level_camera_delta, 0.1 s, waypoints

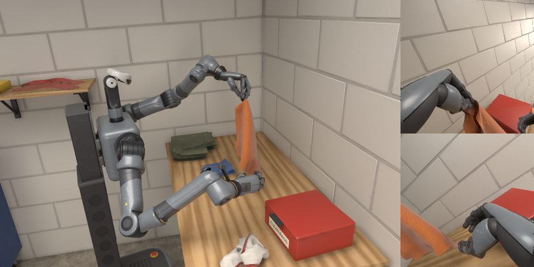R 160 632 1099, 14 26 95, 99 -1 -14, 30, tips 17 24 123, 26 70 125, 6 70 124, -15 70 121. L 158 352 1275, 28 86 -43, -91 38 16, 0, tips 14 -41 124, 23 -45 123, 6 -53 126, -13 -48 121. Base. Camera 844, -2 37 93, 100 6 0

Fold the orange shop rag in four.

R502500526500499500494t500505499i500496499m500498500r500497500 L507503521496484500500t509458476i499519489m500516492r500500500 B500500500
